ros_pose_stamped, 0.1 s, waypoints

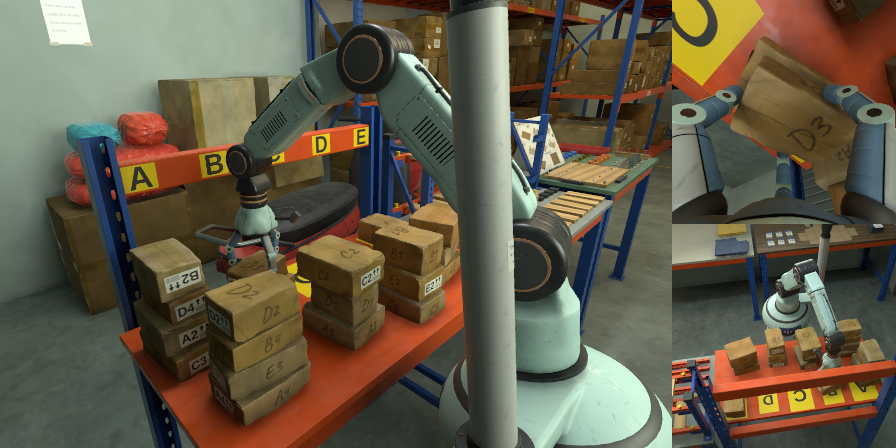R 502 139 116, 0 0 -100, -36 93 0, 95, tips 0 -58 147, 49 27 147, -47 26 147. Base. Camera -238 573 545, 68 -63 -37, -68 -73 -2
pose: {position: {x: 0.5018, y: 0.1386, z: 0.1160}, orientation: {x: 0.186, y: -0.983, z: -0.001, w: 0.002}}
gripper: {position: 0.0953}
thumb: {thumb_x: 0.0000, thumb_y: -0.0575, thumb_z: 0.1465}
index: {index_x: 0.0492, index_y: 0.0274, index_z: 0.1468}
middle: {middle_x: -0.0465, middle_y: 0.0255, middle_z: 0.1465}
base: {forward: 0.0000, left: 0.0000, turn_left: 0.000}

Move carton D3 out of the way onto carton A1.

pose: {position: {x: 0.4924, y: 0.1140, z: 0.1746}, orientation: {x: 0.186, y: -0.983, z: -0.001, w: 0.002}}
gripper: {position: 0.0806}
thumb: {thumb_x: 0.0000, thumb_y: -0.0509, thumb_z: 0.1465}
index: {index_x: 0.0383, index_y: 0.0223, index_z: 0.1463}
middle: {middle_x: -0.0351, middle_y: 0.0200, middle_z: 0.1456}
base: {forward: 0.0002, left: 0.0004, turn_left: 0.000}
